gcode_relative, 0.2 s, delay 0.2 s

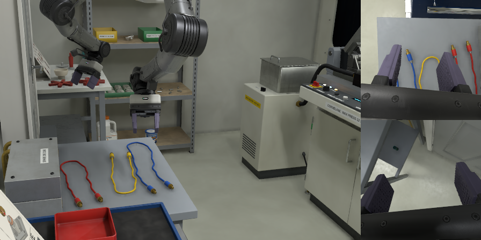R 245 -277 195, 50 32 -81, 54 -84 0, 94. L 143 387 211, 16 68 -72, 97 -23 0, 55. Base. Camera 477 1603 666, -33 -89 -32, -94 34 3

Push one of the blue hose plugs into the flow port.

M100 (base) -0.7 2.1 -0.4
